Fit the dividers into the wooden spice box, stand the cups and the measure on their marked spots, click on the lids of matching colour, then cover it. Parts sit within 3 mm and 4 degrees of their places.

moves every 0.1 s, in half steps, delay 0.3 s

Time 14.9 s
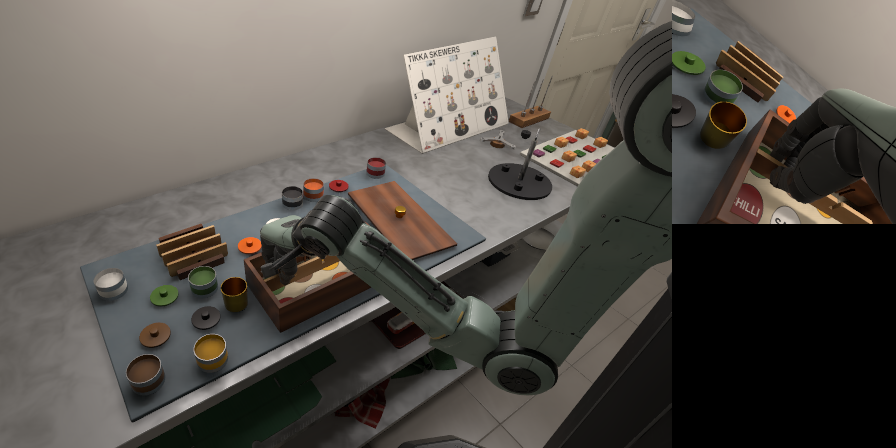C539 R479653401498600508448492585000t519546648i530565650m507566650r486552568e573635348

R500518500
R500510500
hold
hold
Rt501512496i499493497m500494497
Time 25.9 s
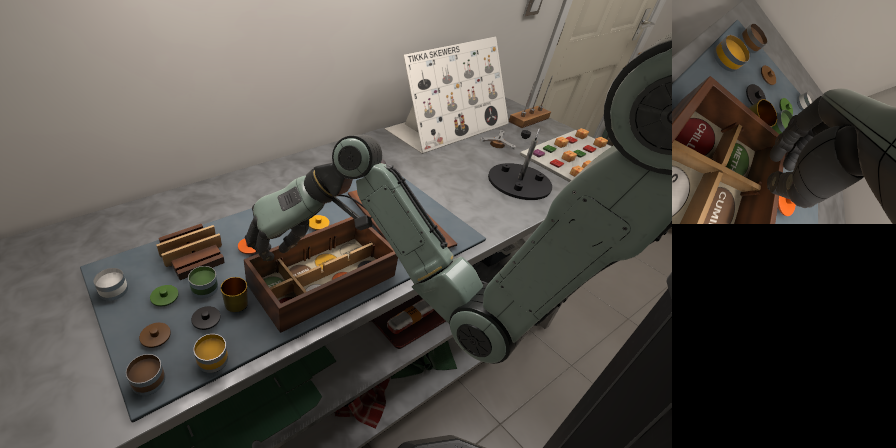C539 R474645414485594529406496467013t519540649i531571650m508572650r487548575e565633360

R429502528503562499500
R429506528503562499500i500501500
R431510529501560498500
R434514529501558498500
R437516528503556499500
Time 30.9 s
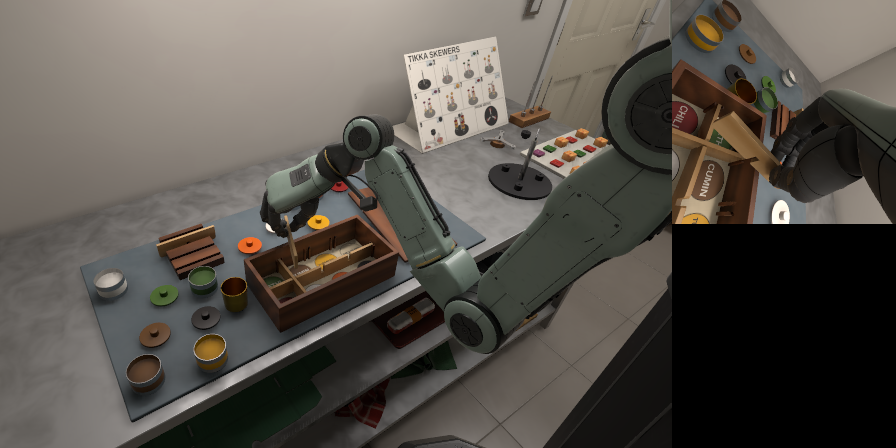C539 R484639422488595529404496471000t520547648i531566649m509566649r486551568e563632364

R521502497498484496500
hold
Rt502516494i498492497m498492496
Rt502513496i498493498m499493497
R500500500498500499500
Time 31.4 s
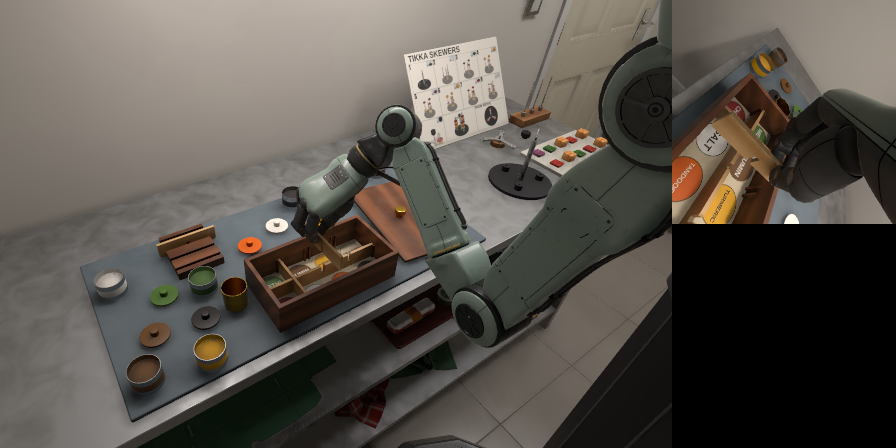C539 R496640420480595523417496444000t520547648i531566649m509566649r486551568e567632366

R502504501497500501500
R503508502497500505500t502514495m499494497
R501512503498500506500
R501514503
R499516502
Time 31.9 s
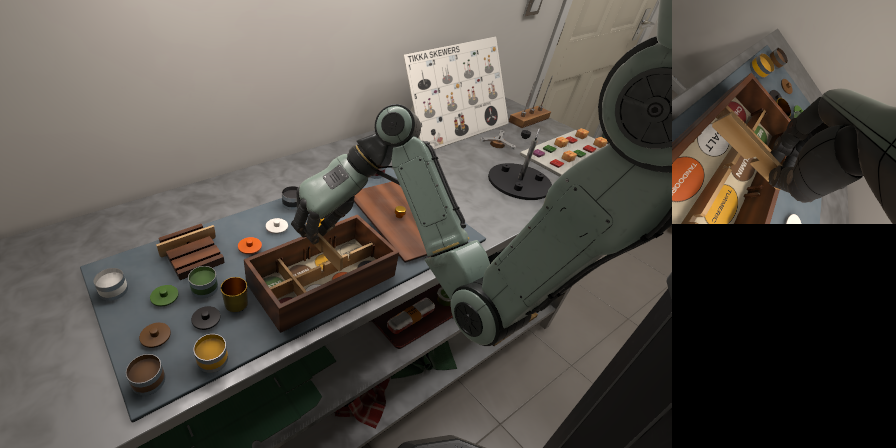C539 R496640420479595521417495444001t520546648i531566650m509566649r486551568e567632367

R499518502502500501500
R500524500505500503500
R501528498507500504500
R501520498505500503500t502516495i498492497m500493497
R500510500t502514495i499493497m500494497
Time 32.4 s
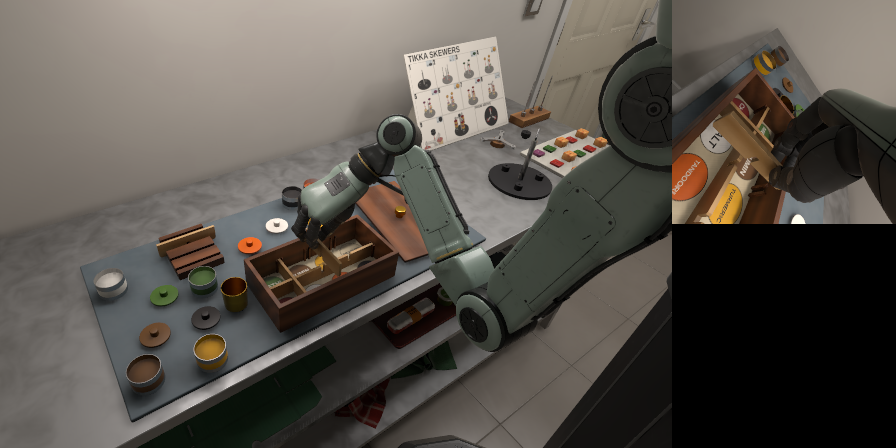C539 R495645420477595522417493444001t520546648i531566650m508566649r486551568e568633365

hold
hold
R500498500500498500500
R502500501500496500500
R502512501
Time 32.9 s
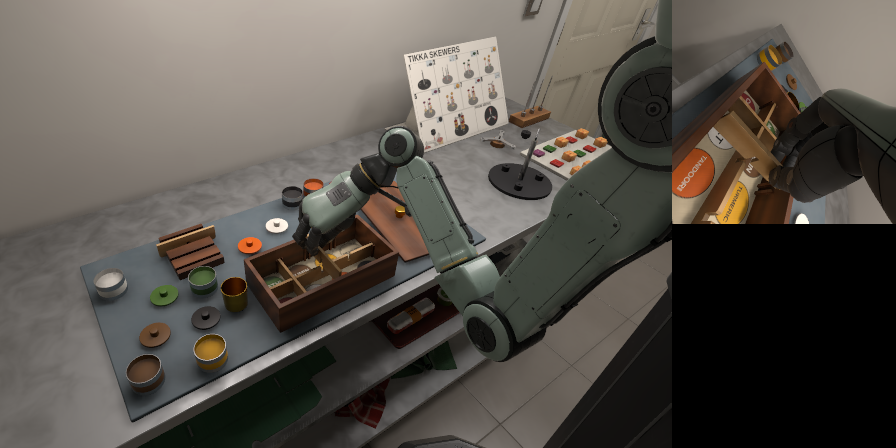C539 R496648420475594524418493444001t520546648i531566650m509566649r486551568e571634361

R500524500
R500532500
R500536500
R500534500
R500528500t501515495i498492497m499493497
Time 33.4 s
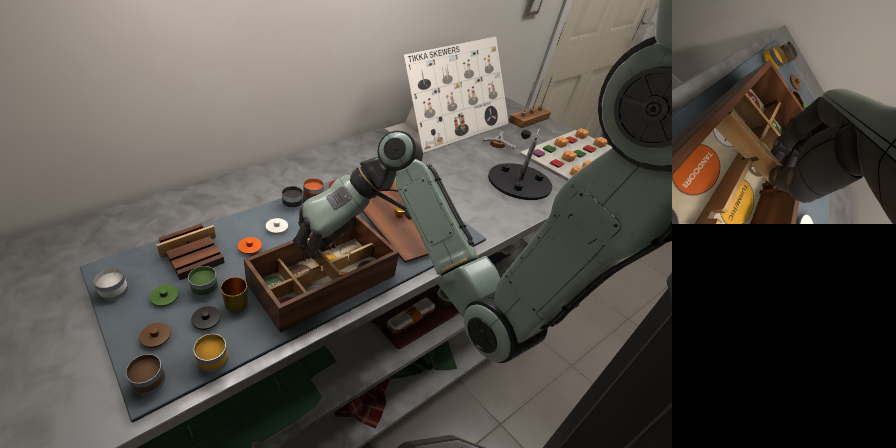C539 R496652420475594524419493442001t520546648i531566650m509566649r486551568e571634360

R501516498t501514495m499494497
hold
Rt502516495i498491497m499493497
R500504500500500500500t503518494i498490497m499492497
Rt502514495i498492497m499493497
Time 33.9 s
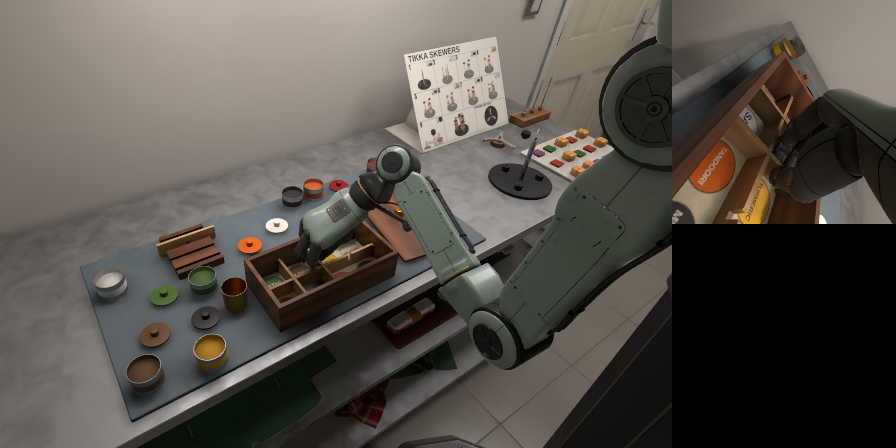C539 R496658420474594524419493442001t520546648i531566650m508566649r486551568e572634358

Rt501505498i499497499m500498499
R500502500t500499500i500500499m501500500
Ri500501500m500501500
Rt500499500i500501500m500501500
Ri500501500m500501500
R500498500t500497500i500503500m500503500
R500490500i500504500m500503500
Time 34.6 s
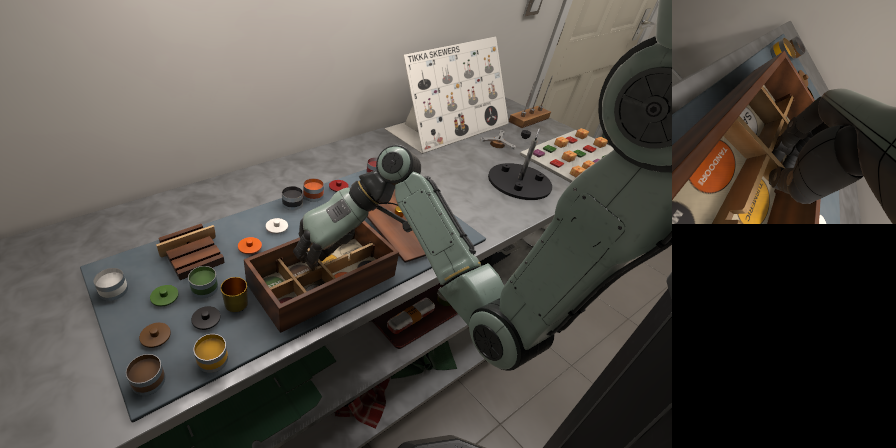C539 R496658420474594524419493442004t520545648i531567650m508567650r486551568e573634357

R500480500
R499476502r500499504
R500478500t500499500m500501500r500499506
R500486500r500499506
Rt500499500r500499507
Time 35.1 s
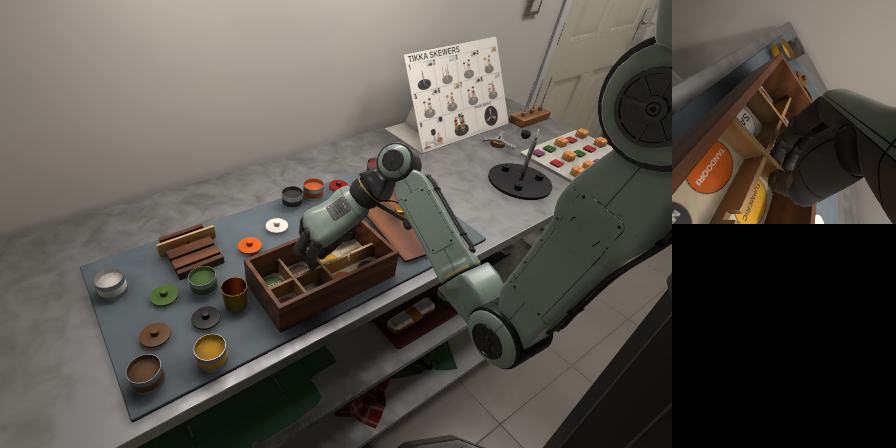C539 R496656420474594524418493443010t519542648i531571650m508571650r486551568e572634358

Rt500499500r500499506
Rr500499505
R500498500
R500490500e500490500
R500474500e500474500
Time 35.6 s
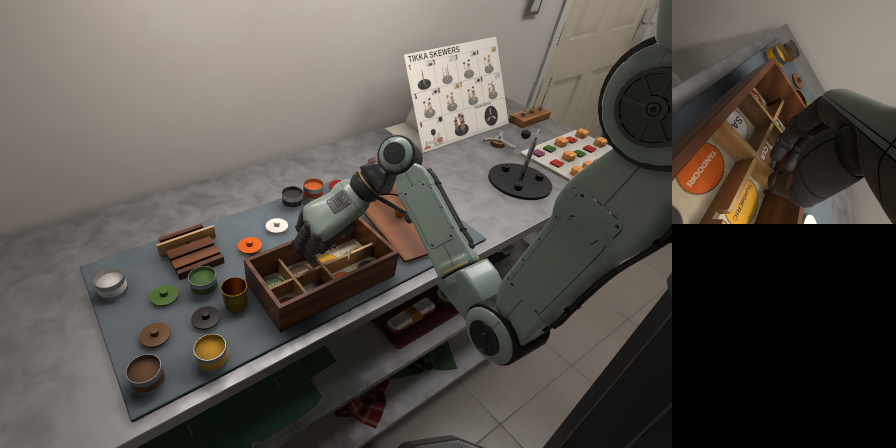C539 R496653420474594524419493443012t519541648i531572650m508572650r487549577e572634359

R500462500e500462500
R501462498e501460498
R501472498e501468498
R500488500
hold
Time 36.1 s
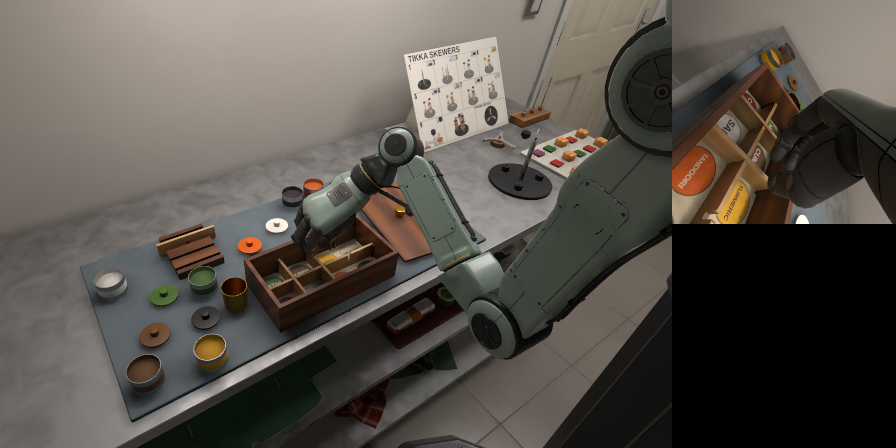C539 R496648420474594524419493443012t519540648i531572650m508572650r487549580e571629360

hold
hold
hold
R486498503500508500500
R468498505500520500500
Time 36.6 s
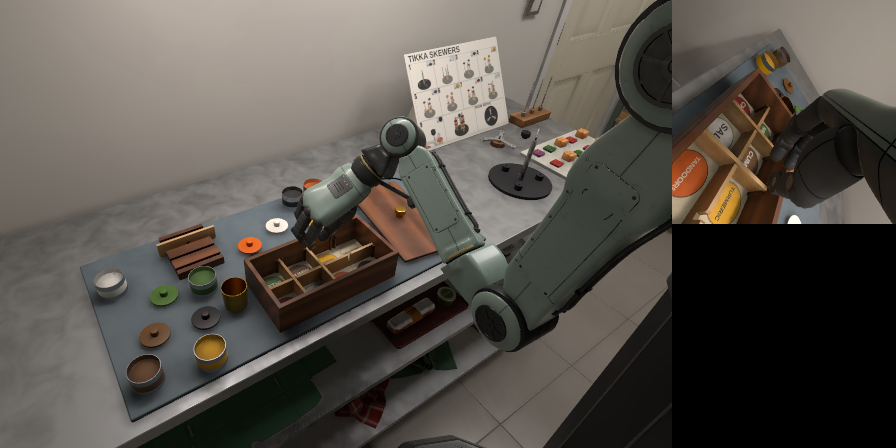C539 R496644420474594524419493443012t519540648i531572650m508572650r487549580e572625359

R442498512501538498500
R421498518502552497500
R410496521502558497500
R408496521501560498500
R409498522503560499500
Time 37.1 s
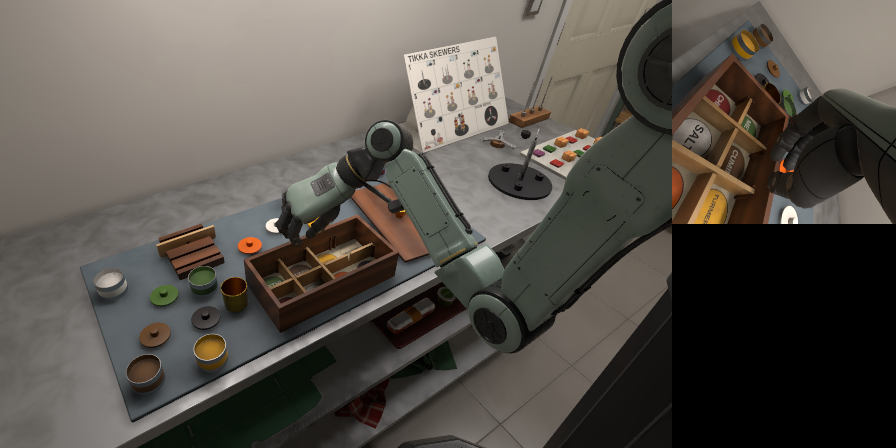C539 R487644423482594529408494461012t519540648i531572650m508572650r487549580e570625359

R411498523503560499500
R411500523503558499500
R409500522503558499500
R412502522502556501500
R419504522502550501500
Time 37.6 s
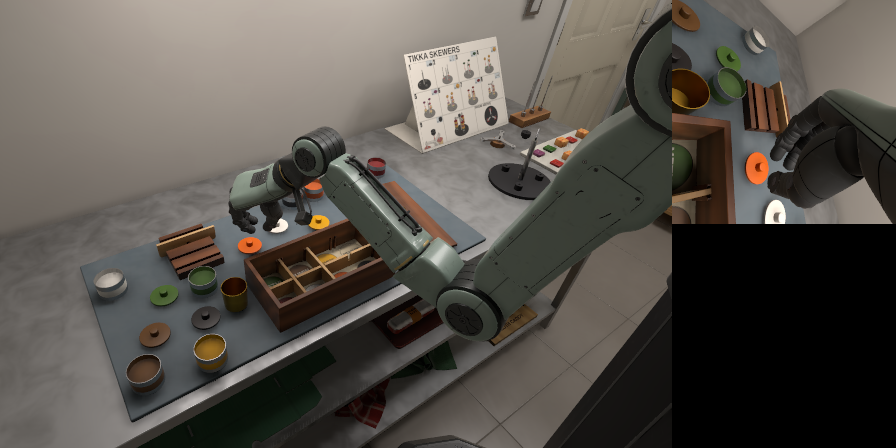C539 R463644430504594533402498517012t519540648i531572650m508572650r487549580e558623362

R427506522500546500500
R433508519500544500500
R443512515503538499500
R451514513503532499500
R454514513500530500500
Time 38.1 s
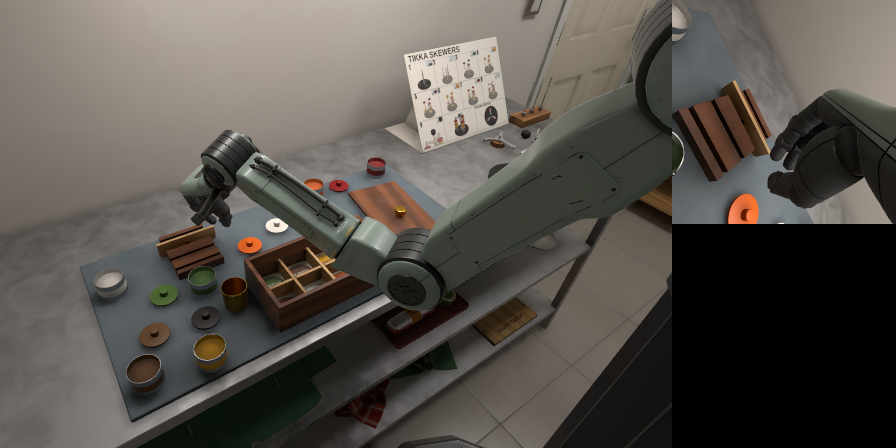C539 R442646436521594526422500562012t519540648i531572650m508572650r487549580e534613368

R462516511499524502500
R474522507500516500500
R488520504502510501500
hold
hold
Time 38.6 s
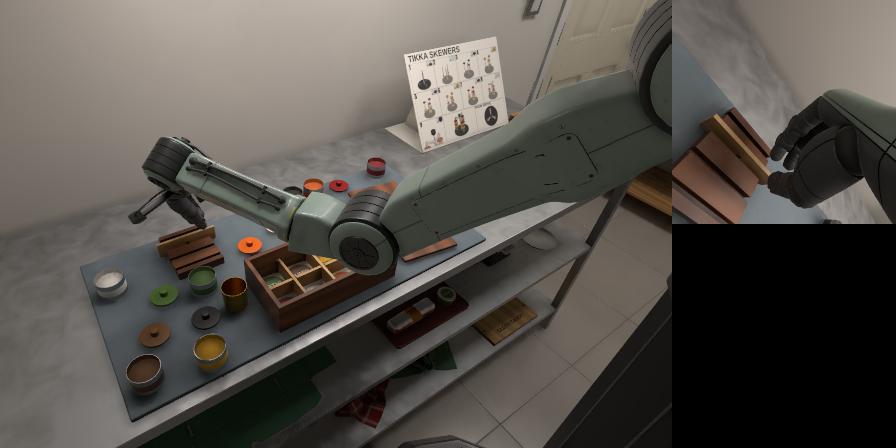C539 R430650439529594519442501581012t519540648i531572650m508572650r487549580e515599372

R500500500
hold
hold
hold
R500508500
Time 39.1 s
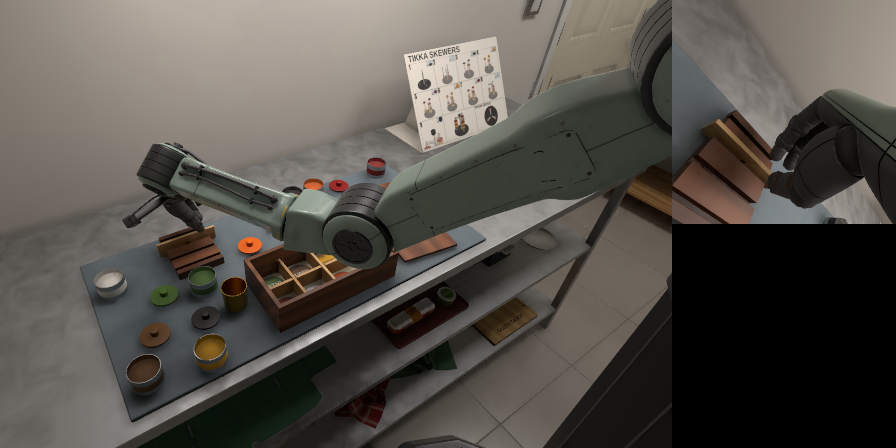C539 R429652439529594519444500583012t519540648i531572650m508572650r487549580e512596373

R502516501
R502522501
R500524500
R500522500
R500516500
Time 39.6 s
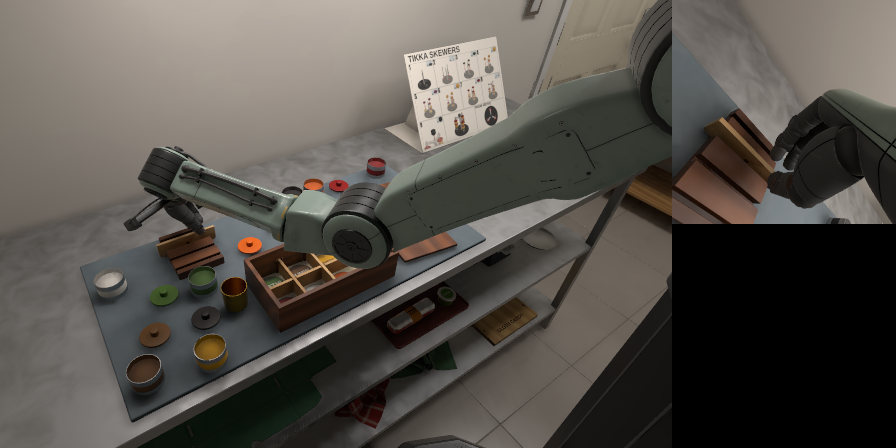C539 R429655439529594519444500583012t519540648i531572650m508572650r487549580e512596373

R500508500
Rt500501500i500499500m500499500
Rt500504500i500496500m500496500
hold
R500502500498500499500t500504500i500495500m500495500
Rt500504500i500495500m500495500
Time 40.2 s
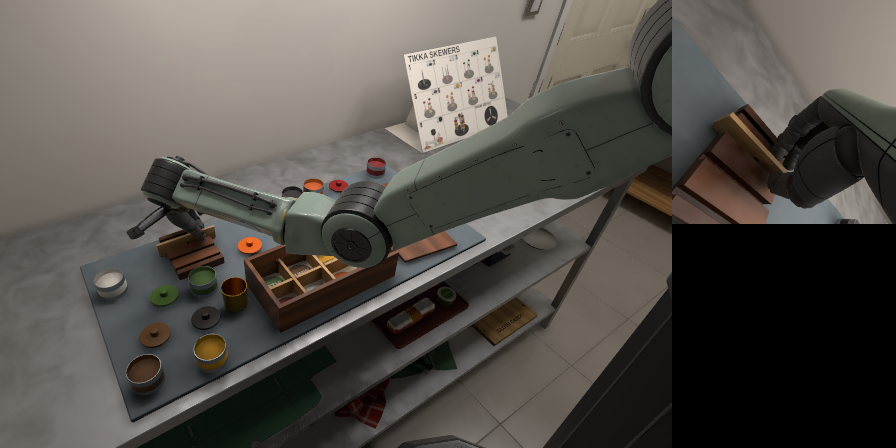C539 R429659439528594519444500583012t519540648i530572650m508572650r487549580e512596373

Rt500501500i500495500m500495500
Rm500499500
R501504498t501509497i499497498m500497498r500500499
Rt502518494i499494497m499494496r500500496
Rt502523491i498491496m499491495
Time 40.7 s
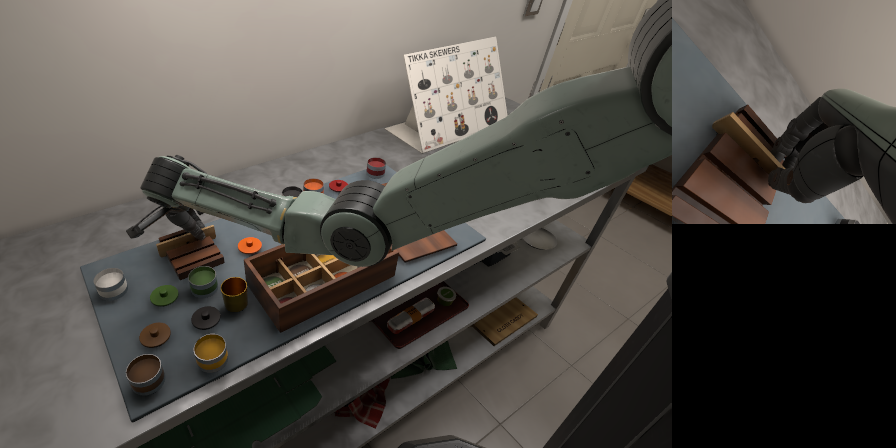C539 R429659439529594519444500583003t519544649i531566650m508566650r487549580e512596373

R501500498t502521492r500500496
R500490500i498490496m499490495r500500497
R502476501t502517494i498491497m499492496r500500497
R513458499500494500500t501514495i499493497m499493497r500501497
R527450496500486500500r500501497
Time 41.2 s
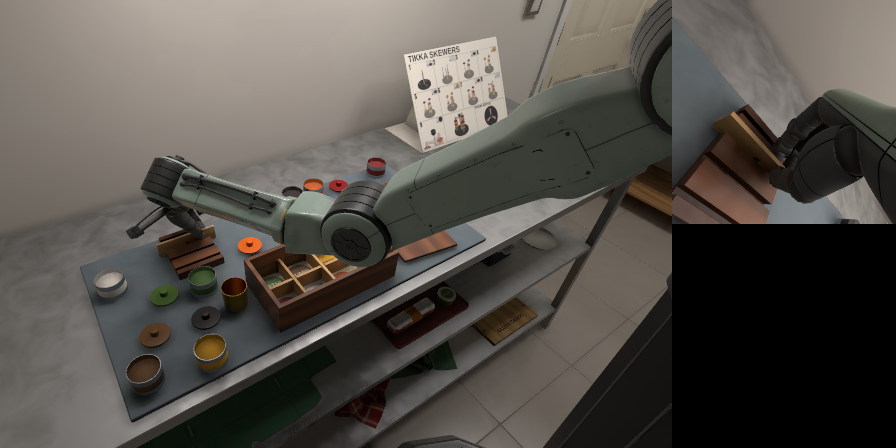C539 R429659439529594519444500583001t520546648i531566650m508566649r487549576e512596373

R538452496500480500500t502515495r500501497
R547466494499474502500t502517494i498492497m500492496r500501497
R552476493499472502500t502519493i498490496m500491495r500501497
R558480492500470500500t502520492m499490495
R568480491500464500500r500501498
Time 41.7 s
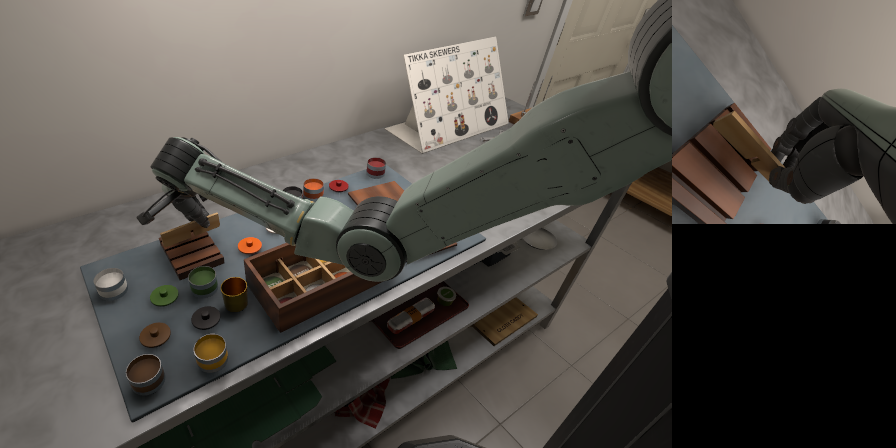C539 R434648439526594522437500577001t520546648i531565650m508566650r487550571e519603372

R579480492499458502500
R588482490497454501500
R596482488497448501500
R600484489497446501500
R602486490497446501500
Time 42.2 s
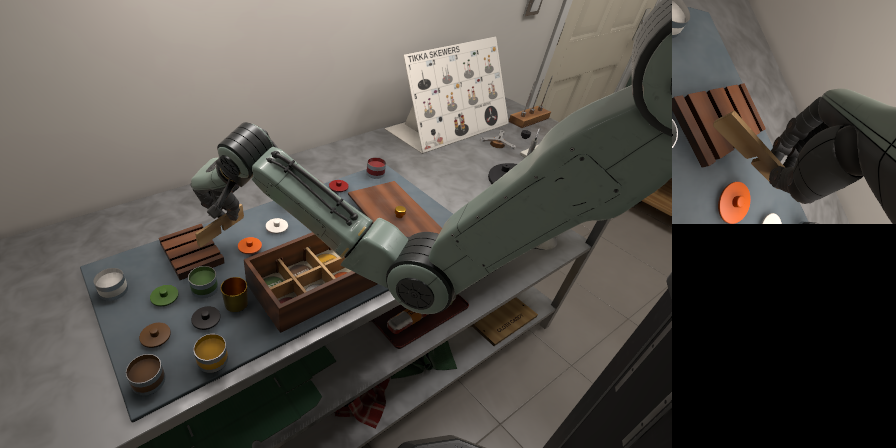C539 R448643437518594528417499556000t520546648i531565649m508566649r486551567e540616368

R602488490497446501500
R601490491497444501500
R601494491497444501500
R601498491496446500500
R598502492497448498500
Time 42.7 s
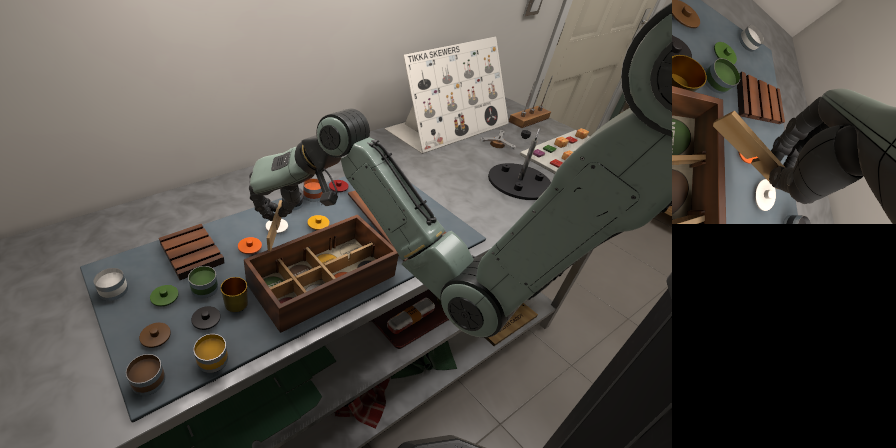C539 R477638433499595532400497504000t520546648i531565649m507566649r486552567e562623364

R591506492497450498500
R571510493497460498500
R544514498497476498500
R522514500497488498500
Rt502517494i497491497m500492496
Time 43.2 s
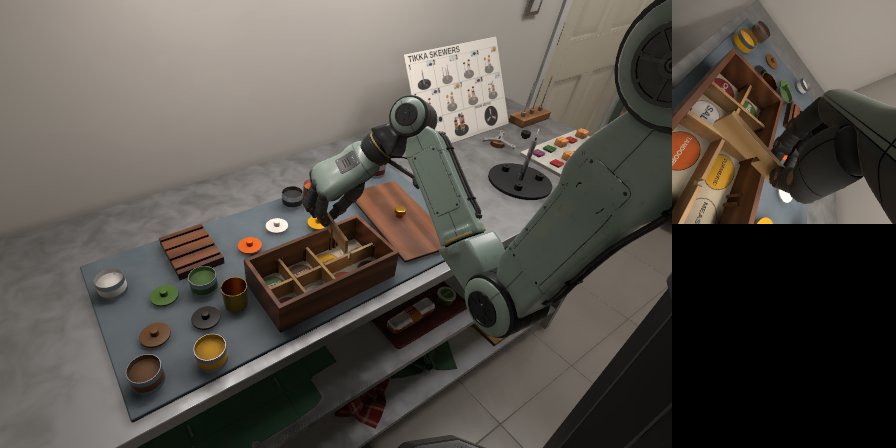C539 R504637430482595526411496454000t520546648i531565649m507566649r486552567e570624365

Rt502514495i498492497m500493497
R500500500499500497500t501513496
hold
hold
R502504501499500502500
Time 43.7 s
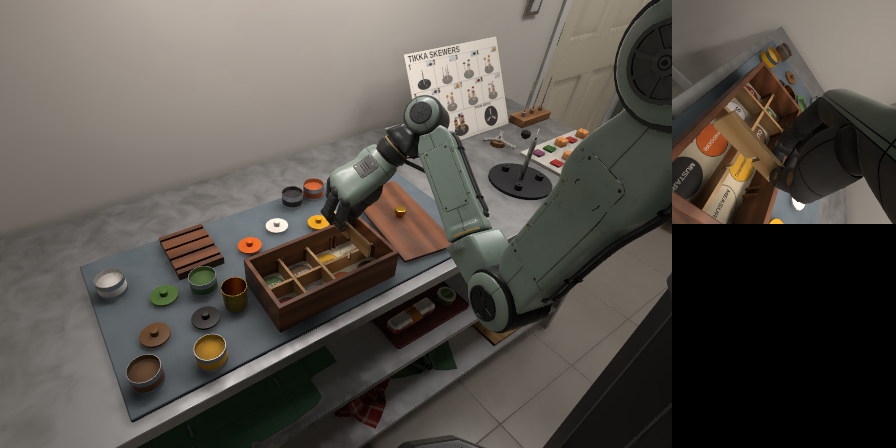C539 R509640429479595522417495444001t520546648i530566650m508566649r486552567e571624366

R502510501497500505500
R502512501497500505500
R501514503
R499516502502498501500
R499518502503500502500
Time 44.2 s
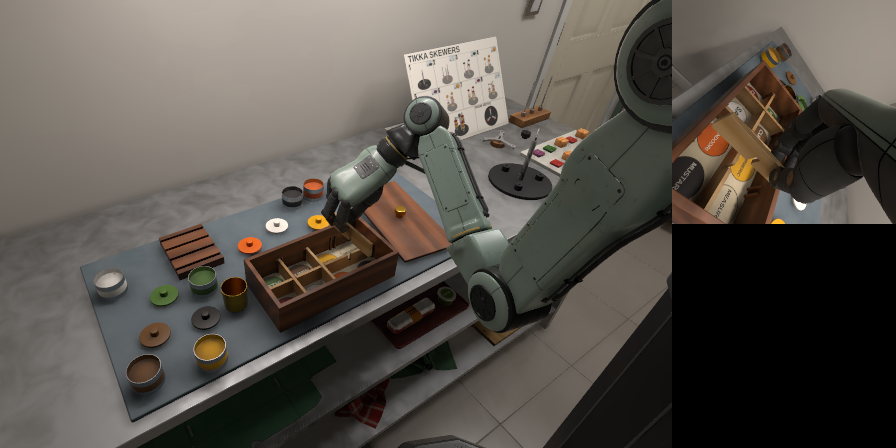C539 R510641429479595521417494444001t519545648i531565650m508566650r486552567e572624366

R500522500505500503500
R501526498507500504500
R502522497505500503500
hold
hold
